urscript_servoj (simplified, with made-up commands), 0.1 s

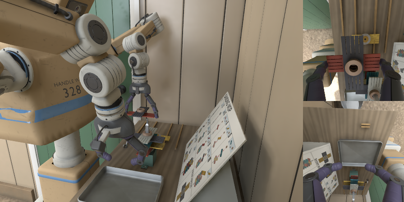R joints 131 43 -125 123 -54 23 -9, 340 -226 172, 0 26 -97, -100 1 0, 52, tips 0 -34 133, 0 34 133. L joints 124 18 -109 135 -65 17 24, 266 170 148, 0 5 -100, 100 0 0, 126, tips 0 72 146, 0 -70 147. Torso joints 511. Base. Camera 522 -631 465, -24 93 -29, 97 25 0
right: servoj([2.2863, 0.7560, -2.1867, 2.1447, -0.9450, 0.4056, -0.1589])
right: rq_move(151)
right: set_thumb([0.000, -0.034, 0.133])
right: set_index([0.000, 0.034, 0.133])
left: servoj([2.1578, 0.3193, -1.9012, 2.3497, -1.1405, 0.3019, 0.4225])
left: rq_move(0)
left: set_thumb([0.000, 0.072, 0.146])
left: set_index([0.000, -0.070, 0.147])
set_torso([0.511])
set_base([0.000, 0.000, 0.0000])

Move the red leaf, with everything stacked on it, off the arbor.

right: servoj([2.2865, 0.7548, -2.1864, 2.1447, -0.9454, 0.4057, -0.1579])
right: rq_move(150)
right: set_thumb([0.000, -0.034, 0.134])
left: servoj([2.0126, 0.2864, -1.9817, 2.3760, -1.1343, 0.1063, 0.4469])
left: rq_move(30)
left: set_thumb([0.000, 0.062, 0.149])
left: set_index([0.000, -0.055, 0.150])
set_base([0.000, 0.000, 0.0002])
